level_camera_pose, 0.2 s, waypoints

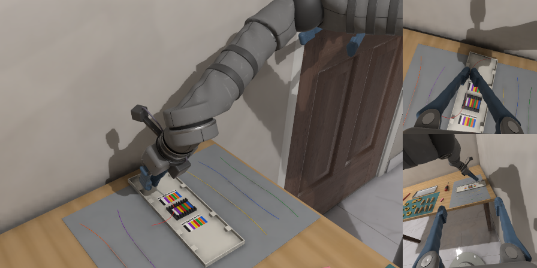R 300 389 958, -70 37 -61, -62 11 78, 124. L -113 588 685, -38 84 39, 72 1 69, 1. Camera 636, 0 56 83, 100 0 0
R575597490430537439438511578124 L472647421462584539572501569001

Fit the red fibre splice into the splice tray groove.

L479649416467584543580500560000
